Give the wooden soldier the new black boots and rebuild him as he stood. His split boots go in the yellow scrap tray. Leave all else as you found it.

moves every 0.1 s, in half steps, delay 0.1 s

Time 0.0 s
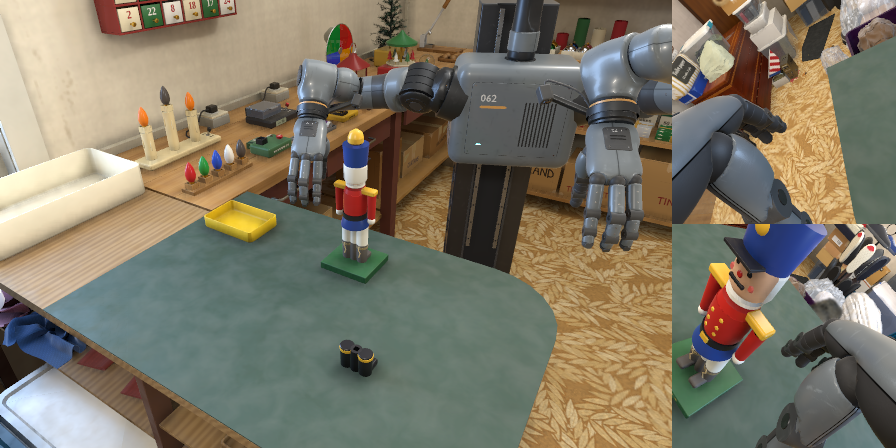C530 R483610481500600500484500401096t517487622i529606624m506607625r482607621e484594589 L586589409501600501517499599096t517513622i529394623m506393625r482393621e674558461

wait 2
Rr501490501
Rr504458495
Rr505437468
Rr503450449
Rr501478455
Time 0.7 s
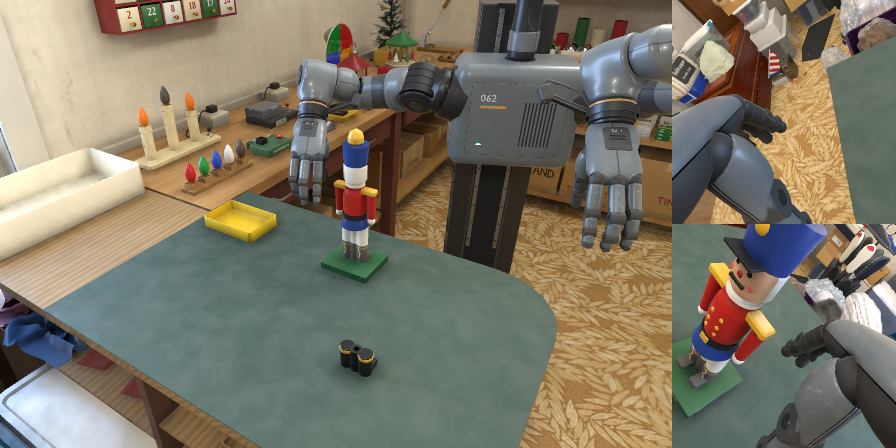C530 R483610481500600500484500401096t517487622i529606624m506607625r486562613e484594589 L586589409501600501517499599096t517513622i529394623m506393625r482393621e674558461

hold
Rr500500492
hold
hold
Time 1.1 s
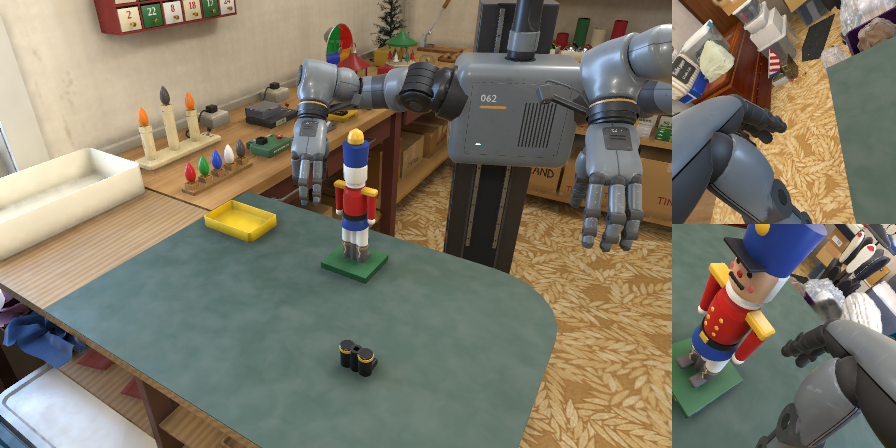C530 R483610481500600500484500401096t517487622i529606624m506607625r487540568e484594589 L586589409501600501517499599096t517513622i529394623m506393625r482393621e674558461

Lr501511502
Lr504542495
Lr505563468
Lr504551450
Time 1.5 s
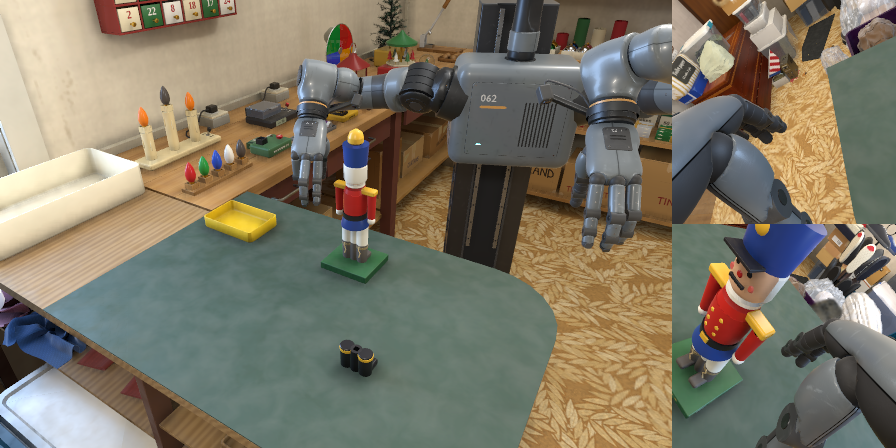C530 R483610481500600500484500401096t517487622i529606624m506607625r487540567e484594589 L586589409501600501517499599096t517513622i529394623m506393625r485424620e674558461

Lr501523457
hold
Lr500501493
Rt500501500 Lm500501500r500499495
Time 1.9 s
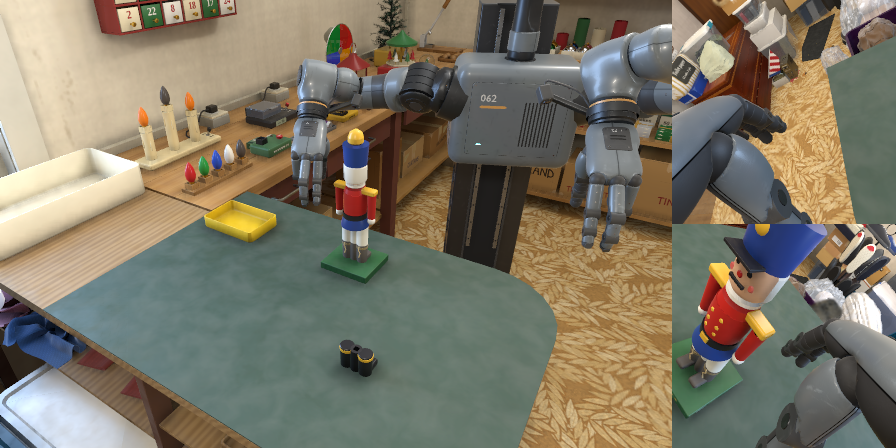C530 R483610481500600500484500401096t517487622i529606624m506607625r487540567e484594589 L586589409501600501517499599096t517513622i529394623m506393625r487461571e674558461

R496498493500500494500t500506502i499494501m500494500 L499498502t500494502i499506501m500506500
R489496480498502485500t500511502i499489501m500488500 L501496502501500502500t500489502i499511501m500512500
R481490462497502472500t500514502i499489501m500488500 L501494504500500506500t500488501i499511500m500512500
R472482443495504457500t500511500i499488500m500488500 L502494509502502509500t500488500i499512500m500512500
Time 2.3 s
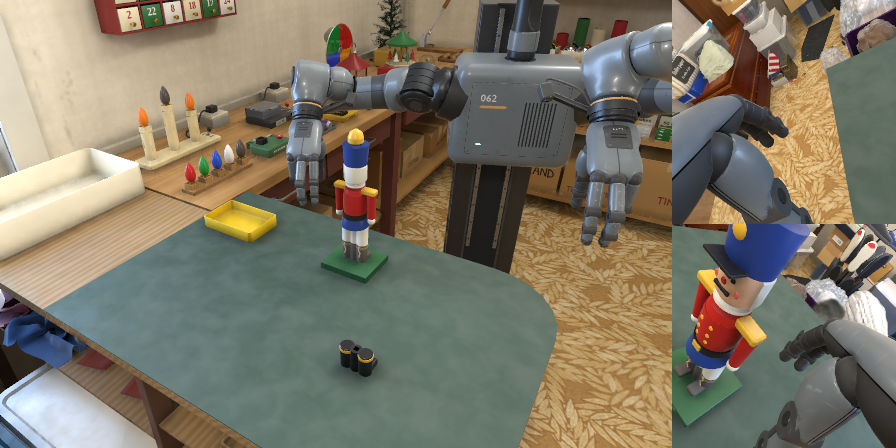C530 R481609477511599499483501401081t517498624i528595625m506596625r487540567e482594585 L586588410498600501517500599082t517503624i528405625m506404625r487460567e675558461

R466468427494506447500t500509499i499489500m500488500 L503490511501502511500t500490500i499512500m500512500
R463452415492506438500t500508499i499489500m500488500 L503488511501502511500t500488500i499513500m500512500
R464440412495508434500t500511500i499490500m500489500 L503488513503502511500t500487500i499512500m500512500
R467436413501508436500t500507500i500497500m500498500r500500499 L503488513503502513500t500489500i499510500m500512500
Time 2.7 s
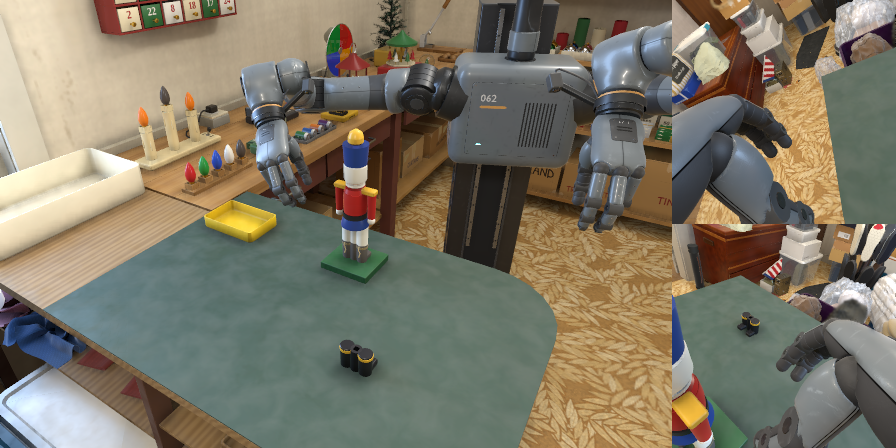C530 R476600461549587494481504402059t517508623i527583625m506583625r487540567e477589574 L587586412491600502518500598056t517491624i527419625m506417625r487460567e678559462

R482444427508506448500t501521498i499491499m500492498r500500497 L503486511503502513500t500491500i500505500m500505500
R500460444512502464500t500502500i500498500m500498500r500500501 L505486512503502513500t500498500i500503500m500504500
R523476454514498479500t500507499i500494499m500493499r500500501 L505486514503500513500t500497500
R541486455515492490500t499493501i500502500m500501501 L502486515503500513500t500497499i500503499m500503499
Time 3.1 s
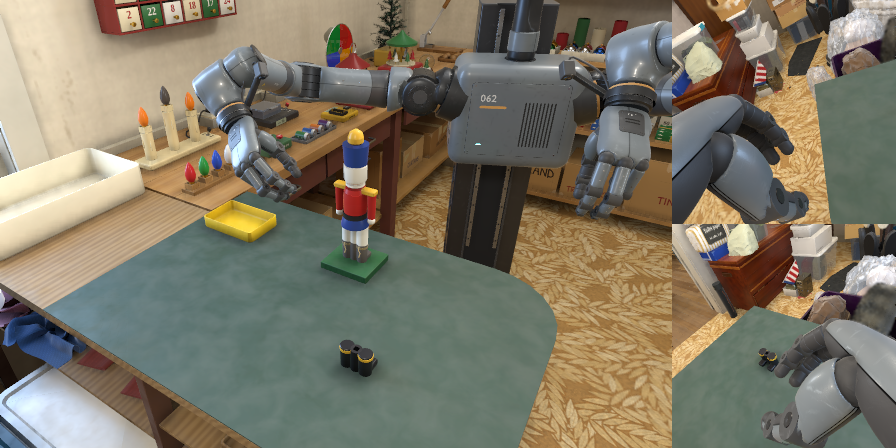C530 R476589446576565500484519403039t517520623i526576625m506577624r487540567e473575552 L587583415480598504519500598039t517482624i526426625m506426625r487460567e684560464

R556486445518492496500 L503488513503502511500t500499500i500501500m500501500
R571480430521496499500 L503488511503502511500t500499500
R586474426530500504500t500498500 L503486511503502513500
R599474431543504511500 L505486514503502513500
